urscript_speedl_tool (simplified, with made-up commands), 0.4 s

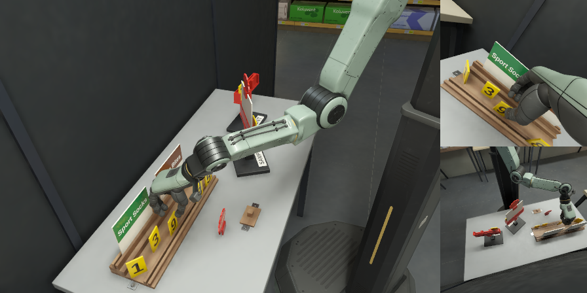R -186 739 655, -7 100 2, -96 -7 29, 26, tips 20 33 148, 31 78 150, 8 79 149, -14 48 80. Base. Camera 843, -4 62 79, 100 6 0

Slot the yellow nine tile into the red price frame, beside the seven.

speedl(in_tool([0.001, 0.000, 0.064, 0.00, 0.00, 0.00]), a=5)
rq_move(217)
set_thumb([0.000, 0.011, 0.000])
set_index([-0.001, -0.015, 0.000])
set_middle([0.001, -0.009, 0.000])
set_ring([0.000, 0.000, 0.000])
set_base([0.000, 0.000, 0.000])
